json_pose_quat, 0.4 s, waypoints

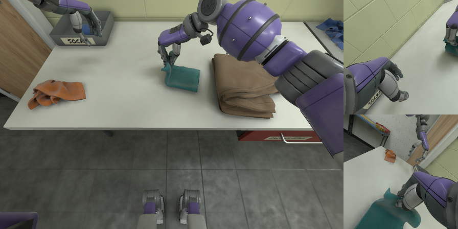R 590 20 892, 2 14 -99, 18 97 14, 3, tips 14 32 125, 22 50 126, 2 51 127, -13 48 122. L 629 282 962, 0 0 -100, -94 34 0, 43, tips 15 -18 125, 21 -76 126, 4 -75 126, -12 -76 122. Base. Head 0 62. Camera 163 0 1252, 47 0 -88, 0 -100 0
{"right": {"position": [0.590, 0.020, 0.892], "rotation": [0.005, 0.090, 0.993, 0.072], "gripper": 0.003, "thumb": [0.014, 0.032, 0.125], "index": [0.022, 0.050, 0.126], "middle": [0.002, 0.051, 0.127], "ring": [-0.013, 0.048, 0.122]}, "left": {"position": [0.629, 0.282, 0.962], "rotation": [0.001, -0.573, 0.820, -0.001], "gripper": 0.043, "thumb": [0.015, -0.018, 0.125], "index": [0.021, -0.076, 0.126], "middle": [0.004, -0.075, 0.126], "ring": [-0.012, -0.076, 0.122]}, "base": [0.000, 0.000, 0.000], "head": [0.001, 1.083]}

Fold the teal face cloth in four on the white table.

{"right": {"position": [0.583, -0.014, 0.884], "rotation": [0.012, 0.090, 0.989, 0.114], "gripper": 0.000, "thumb": [0.020, 0.077, 0.102], "index": [0.017, 0.024, 0.112], "middle": [0.006, 0.035, 0.118], "ring": [-0.013, 0.046, 0.122]}, "left": {"thumb": [0.015, -0.017, 0.125], "ring": [-0.012, -0.076, 0.121]}}
